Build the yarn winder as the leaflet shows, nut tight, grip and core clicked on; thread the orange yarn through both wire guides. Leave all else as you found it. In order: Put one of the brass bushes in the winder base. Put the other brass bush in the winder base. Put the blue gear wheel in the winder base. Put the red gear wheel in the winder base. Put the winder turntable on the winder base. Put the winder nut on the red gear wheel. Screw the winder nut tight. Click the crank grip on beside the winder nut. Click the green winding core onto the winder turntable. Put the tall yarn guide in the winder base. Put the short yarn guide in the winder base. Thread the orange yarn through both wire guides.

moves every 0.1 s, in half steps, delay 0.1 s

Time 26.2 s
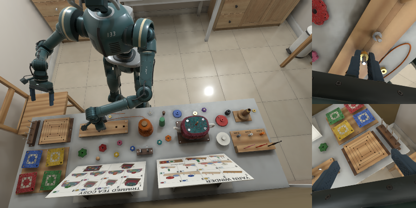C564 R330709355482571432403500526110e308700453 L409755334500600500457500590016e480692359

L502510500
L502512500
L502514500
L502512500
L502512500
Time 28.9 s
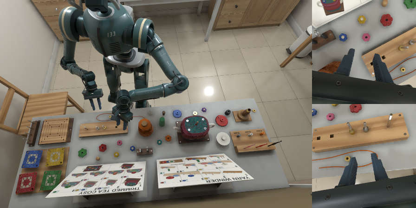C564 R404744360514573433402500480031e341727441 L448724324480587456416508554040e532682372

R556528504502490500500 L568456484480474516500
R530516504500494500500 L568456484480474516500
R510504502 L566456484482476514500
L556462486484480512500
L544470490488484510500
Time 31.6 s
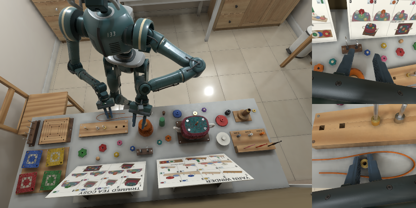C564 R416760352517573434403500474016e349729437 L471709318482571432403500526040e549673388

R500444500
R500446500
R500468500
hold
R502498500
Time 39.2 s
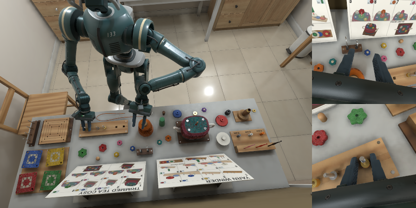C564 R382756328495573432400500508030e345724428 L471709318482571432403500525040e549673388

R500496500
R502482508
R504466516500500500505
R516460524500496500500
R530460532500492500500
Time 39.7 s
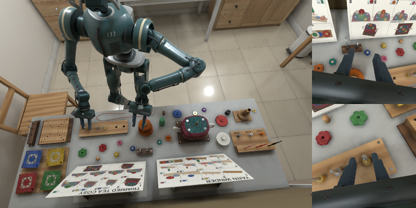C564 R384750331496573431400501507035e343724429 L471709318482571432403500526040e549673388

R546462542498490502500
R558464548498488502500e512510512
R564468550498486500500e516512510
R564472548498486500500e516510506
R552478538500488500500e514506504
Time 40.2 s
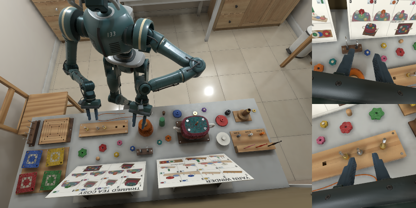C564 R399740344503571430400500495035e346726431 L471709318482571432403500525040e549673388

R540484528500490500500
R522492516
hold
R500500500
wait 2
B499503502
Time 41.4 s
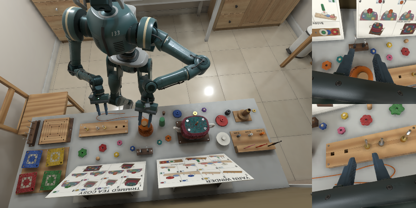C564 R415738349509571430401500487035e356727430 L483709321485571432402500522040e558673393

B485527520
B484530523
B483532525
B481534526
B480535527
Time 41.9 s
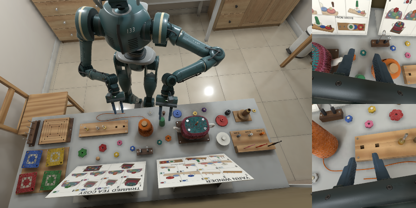C564 R443738352515571431402500479035e377727428 L513709331491571431401500513040e582672410

B480536528
B481537529
B481537528
B481536527
B481534526
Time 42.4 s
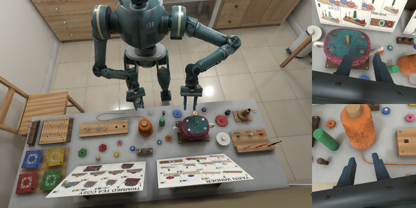C564 R476738360522571433405500468035e402727429 L548709346498571430400500503040e608672432

B482532525
B484530523
B486527521
B488523518
B489520515
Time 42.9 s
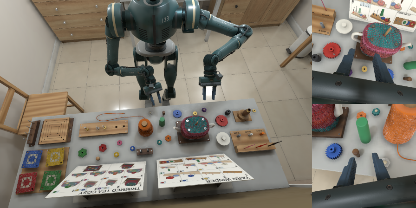C564 R501738369528571435408500460035e421727431 L574709361504571430400500494040e626672451

B492516512
B494511509
B496506505
hold
hold
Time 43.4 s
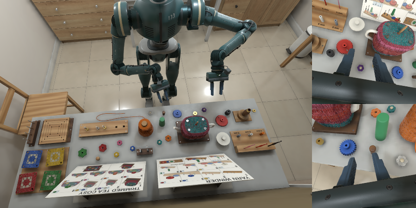C564 R510738373529571436409500458035e428727432 L582709367506571430400500491040e632672458

hold
hold
hold
R520508492500494500500
R542518484498488500500
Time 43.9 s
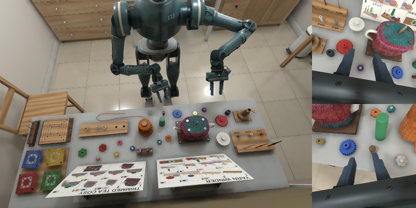C564 R511738372531571437410500456035e428726431 L582709367506571430400500491040e632672458

R562524478498484498500
R572528476498480498500
R566524476498482498500
R550520482498486498500
R528512490
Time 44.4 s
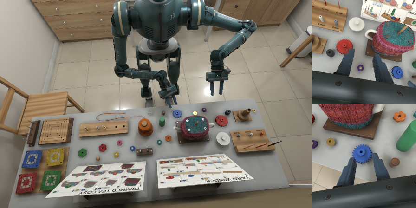C564 R528745366541570441418500443035e437725425 L582709367506571430400500491040e632672458

R508502498500496500500
hold
hold
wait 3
R498500500
hold
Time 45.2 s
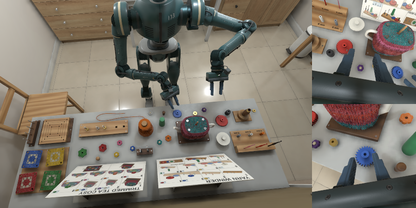C564 R528745366542569441419500442035e437724425 L582709367506571430400500491040e632672458

hold
hold
R512516484e516502502
R522532468
R524540468
R518538474
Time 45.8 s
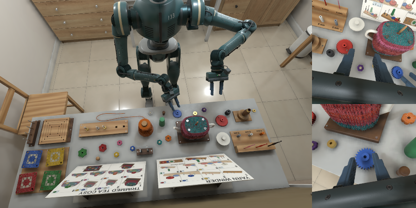C564 R531750361542570442419500442035e442724424 L582709367506571430400500491040e632672458

R510536484
R504532492
R502522498
hold
hold
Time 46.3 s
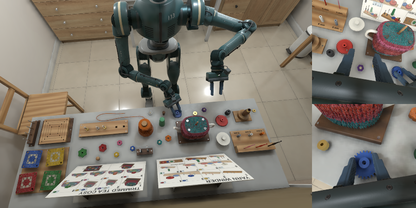C564 R534758358542570441419500442035e444724424 L582709367506571430400500491040e632672458

R500498500500502500465
hold
hold
hold
hold
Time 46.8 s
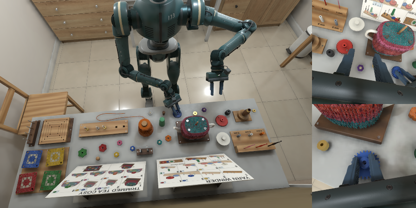C564 R534758358541570441418500443020e444724424 L582709367506571430400500491040e632672458

hold
R500496500
R500476500
R500454500
R500444500
R500448500
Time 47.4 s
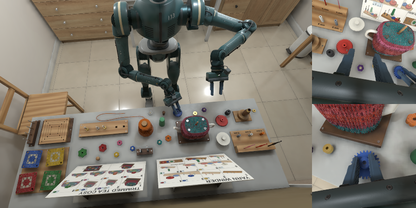C564 R534750358541570441418500443020e443723422 L582709367506571430400500491040e632672458

R500466500
hold
R500500500
R500500500
R496498502e500506506
R478492508500502500500
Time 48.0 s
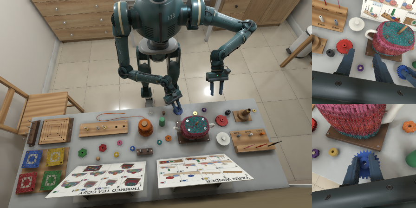C564 R533745359541570441418500443020e443722421 L582709367506571430400500491040e632673458

R456482514500506500500
R430474518500512500500
R414470522500514500500
R406470520500516500500e434504528
R400470516500516500500e432502530
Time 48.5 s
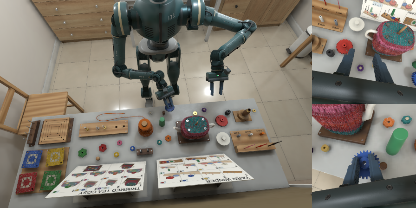C564 R514738363535569437413500451020e429724426 L582709367506571430400500491040e632672458

R398474508500516500500e430496528
R398480502500516500500e430490526
R398484494500516500500e430484524
R396486486500516500500e430478524
R396490478500516500500e432474524
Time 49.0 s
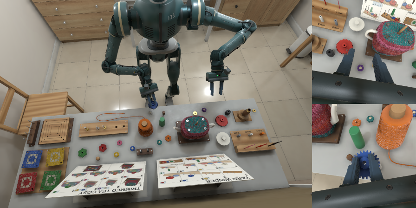C564 R486733363526569433406500465020e410721433 L582709367506571430400500491040e632672458

R398494474500516500500e436472524
R400496470500516500500e442470522
R400498466500516500500e446468520
R400500466500514500500e450466520
R400502468500514500500
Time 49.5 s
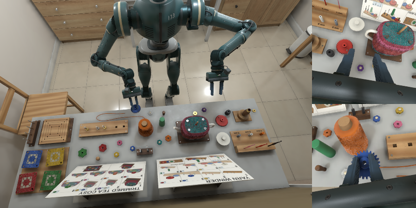C564 R458732354516570430402501478020e393712440 L582709367506571430400500491040e632673458

R400502468500516502500
R400504470500516502500
R400508474498514500500e464468524
R396510476498514500500e468470526
R398512480500516500500e472470522
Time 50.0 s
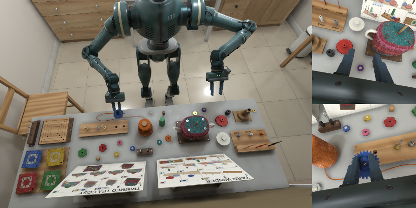C564 R431734346506569428400500492020e383703446 L582709367506571430400500491040e632673458

R398514482500516500500e474470520
R400516484500516500500e478472518
R404516486500514500500e482476516
R418516490500512500500
R438514494500510500500
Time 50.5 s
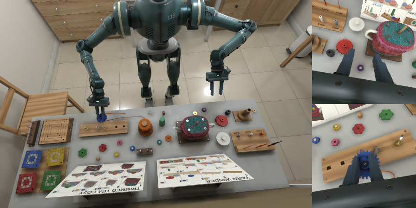C564 R405739342496569428400501506020e377695450 L582709367506571430400500491040e632672458

R466508496
hold
hold
hold
hold
R500502484
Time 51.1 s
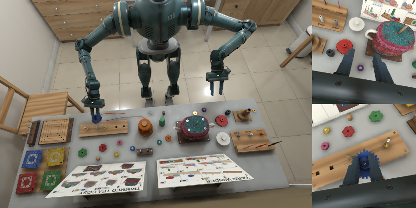C564 R400740341495570428400501508020e376694450 L582709367506571430400500491040e632672458

R498504468
R496508460
R496510458
R498512466
R498512476
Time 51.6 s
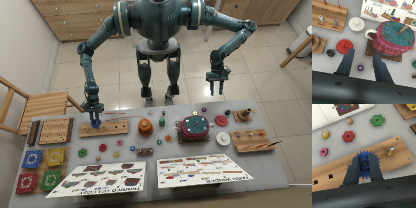C564 R400742332495570428400501508020e381699443 L582709367506571430400500491040e632672458

R500508488
hold
hold
hold
R500502500
R498504500502500500500
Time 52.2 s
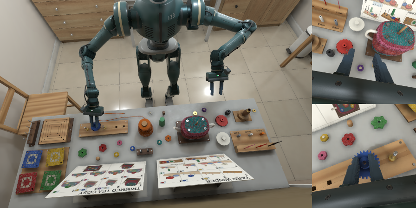C564 R400743330495569428400500508020e382700441 L582709367506571430400500491040e632672458

R500508500
R500510500
R500510502
R500512502
R500512500
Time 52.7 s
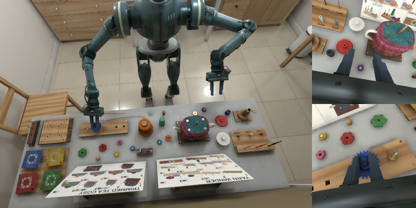C564 R399745330494570429400500508020e383701441 L582709367506571430400500491040e632672458

R500512500
R500510500
R500510502
R500510502
R500512500
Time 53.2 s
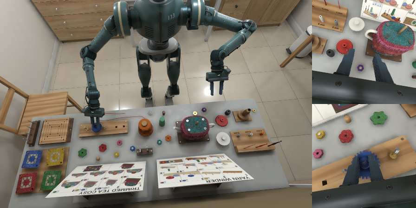C564 R399749330495570429400500508020e384702441 L582709367506571430400500491040e632672458

R500512500
R500510500
R500510502
R500508502
hold
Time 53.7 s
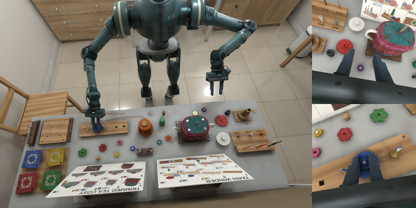C564 R399751330494570428400500508020e384702441 L582709367506571430400500491040e632672458

hold
R500504502
R500502502500500500514
Re504506504
hold
R500498500
R500496502
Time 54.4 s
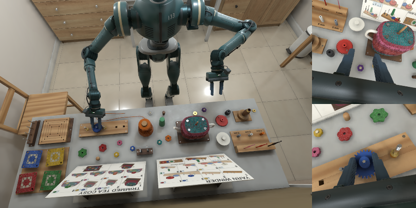C564 R399751330494569428400500508034e385703442 L582709367506571430400500491040e632672458

R504478510
R512460520
R530450530500496500500
R550448536500492500500
R570452542502490500500
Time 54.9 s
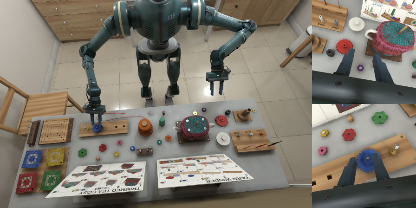C564 R404742335496569428400500506034e380699446 L582709367506571430400500491040e632672458

R582456544502488500500e494496510
R588458544500486500500e498502506
R588458544500486500500e502504500
R590460546502488500500
R590460546502488500500
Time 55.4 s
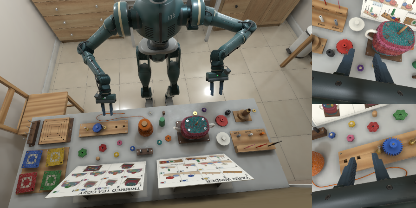C564 R427730348504570429400500494034e380699446 L582709367506571430400500491040e632672458

R588460544500488500500
R584460542500488500500
R570466536500488500500e524520476
R554476528502490500500
R530488516
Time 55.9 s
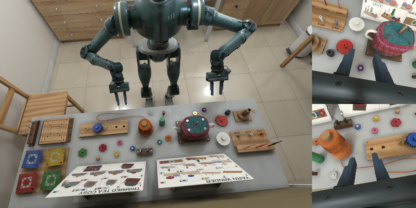C564 R448719359511570429401500484034e385703441 L582709367506571430400500491040e632673458

R510496504
hold
hold
B501501501
B503505505
B506510511
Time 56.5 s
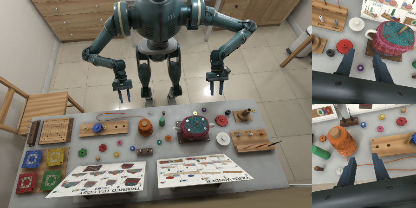C564 R451718360512570430402500482034e387704439 L582709367506571430400500491040e633673459

B509516517
B512522523
B515527527
B517530530
B518532534
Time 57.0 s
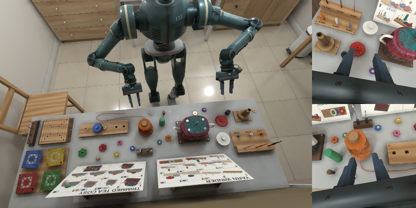C564 R473718352518571431403500474034e404704423 L603709369512571431401500483040e648673465

B519534536
B520536538
B520537538
B519537538
B518535536
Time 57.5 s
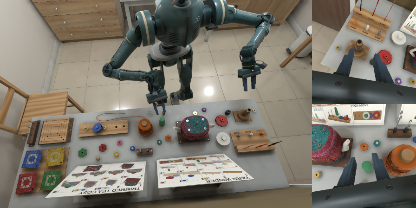C564 R512719341527571435408500461034e434704402 L639709376521571433405500469040e669673478

B518532533
B516528530
B514524526
B511520521
B508515515
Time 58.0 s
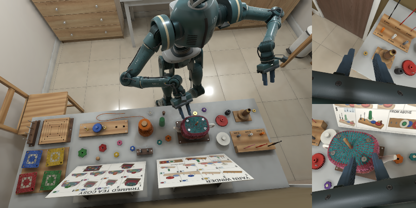C564 R545718336535571438413500451034e459704389 L667709386529571436409500459040e684672490

B505510510
hold
hold
hold
hold
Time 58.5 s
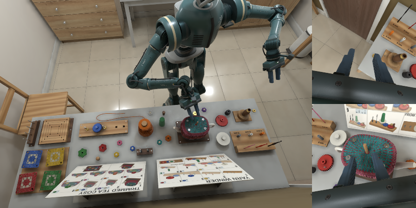C564 R552718336536571439414500449034e463704387 L673709389531571437410500456040e687673492

hold
R522500512500496500500
R542500524500494500500
R560500542500492500500
R570502558500492500500
